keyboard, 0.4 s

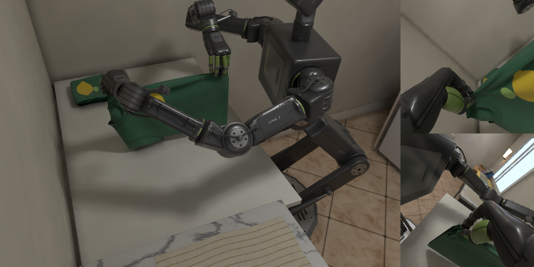R 91 632 1050, 7 98 -19, 37 -20 -91, 0, tips 15 36 125, 21 50 125, 9 51 127, -13 47 122, -27 49 109. L -249 630 913, -35 83 44, 31 55 -78, 0, tips 16 -33 124, 21 -49 125, 3 -47 125, -12 -46 122, -27 -48 109. Base. Camera 899, 1 66 75, 100 -2 0

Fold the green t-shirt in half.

R> d14 f35 s36 i3 j1 L> d14 f35 s35 k2 l1
